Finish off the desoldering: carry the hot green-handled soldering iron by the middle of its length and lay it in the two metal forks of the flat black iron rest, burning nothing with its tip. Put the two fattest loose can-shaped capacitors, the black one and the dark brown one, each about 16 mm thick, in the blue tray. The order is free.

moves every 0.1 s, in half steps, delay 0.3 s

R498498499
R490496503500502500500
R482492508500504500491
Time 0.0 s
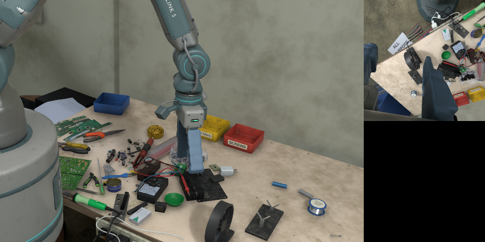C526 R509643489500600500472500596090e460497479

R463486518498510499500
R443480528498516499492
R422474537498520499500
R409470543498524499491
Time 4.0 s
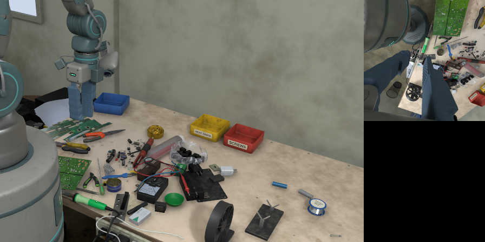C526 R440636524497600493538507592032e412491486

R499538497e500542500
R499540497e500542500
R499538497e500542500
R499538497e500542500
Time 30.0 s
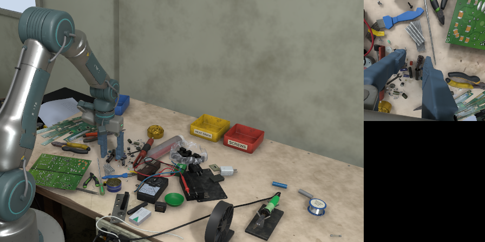C526 R443704584500600500403500526042e418574519

R501496498
hold
hold
hold
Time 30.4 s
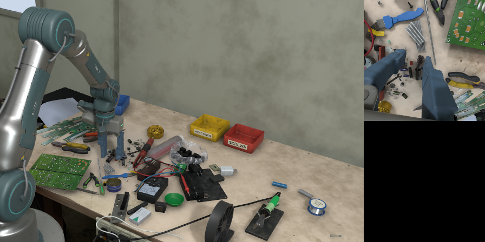C526 R443704584500600500403500526042e418574519

R499500497501500498489
R498504499
R498506499500498500481
R500506500
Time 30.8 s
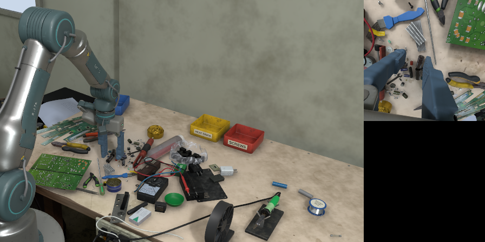C526 R443703584500600500403500526042e418574519

R500506500500500500496
R500508500
R498508499
R499508497
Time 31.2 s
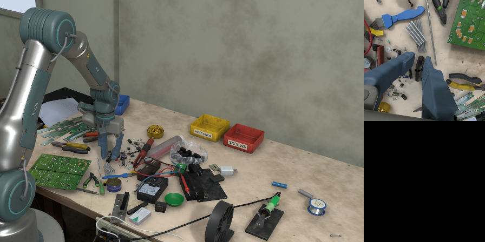C526 R443705585500600500403500525022e419575520

R499508497
R499508497
R499508497
R499508497
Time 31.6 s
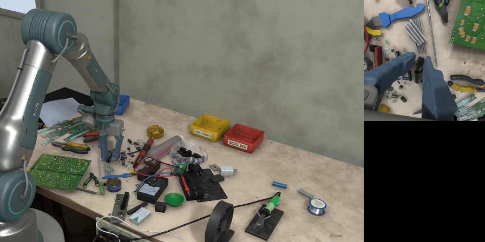C526 R443707585500600500403500526022e419576521

R498508499
R498508499
R499498497
hold
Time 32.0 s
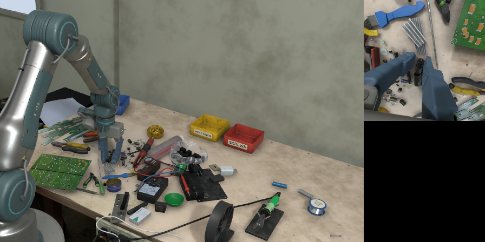C526 R443709585500600500403500526022e420577522

hold
hold
hold
hold
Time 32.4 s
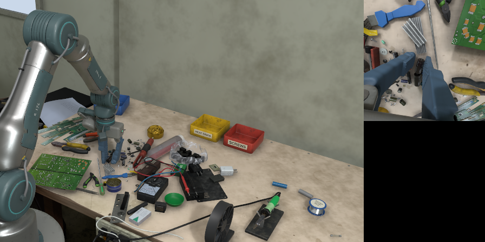C526 R443710585500600500403500526022e420577522

R498498499500500500486
hold
hold
hold
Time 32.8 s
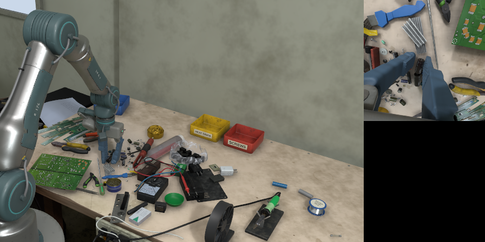C526 R443710585500600500403500526022e420577522

hold
hold
hold
R501502498500500500496
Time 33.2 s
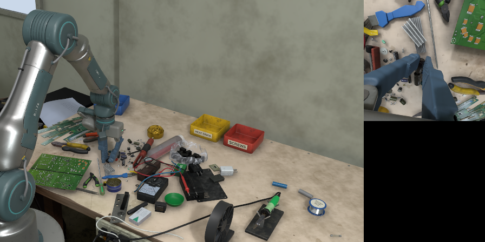C526 R443709585500600500403500526011e419577522

hold
hold
hold
hold
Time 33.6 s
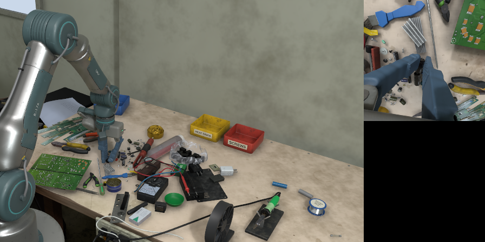C526 R443709585500600500403500526011e419577522

R499498497
hold
hold
hold
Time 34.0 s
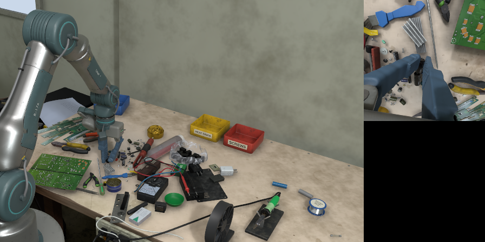C526 R443709585500600500403500526011e420577522

hold
R499498497
hold
hold
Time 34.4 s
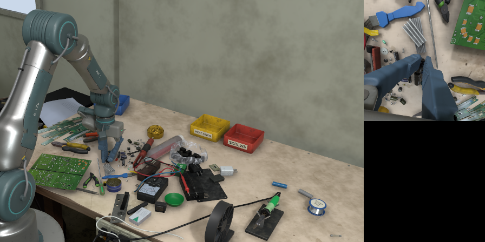C526 R443709585500600500403500526009e419576522

hold
R500500500500500500515
hold
hold
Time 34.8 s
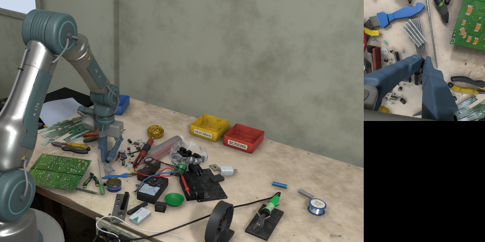C526 R443708585500600500403500526007e419576522

R499502497
hold
R499494497
R499490497499500502506
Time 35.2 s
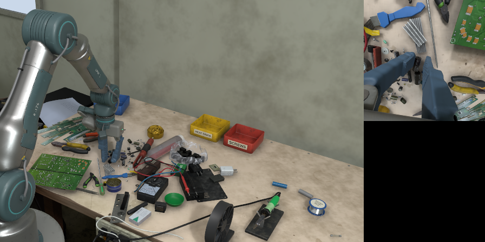C526 R443709585500600500403501526022e419576522

R497488497496500509500
R495486496492500516504
R496486494489500519500
R494488493488500521500
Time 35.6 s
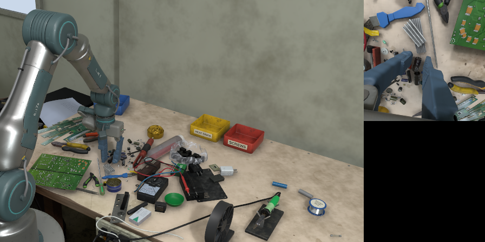C526 R443708585499600499403499526028e419576522

R495492492490498520500
R496492494492498516500
R498494495494500511500
hold
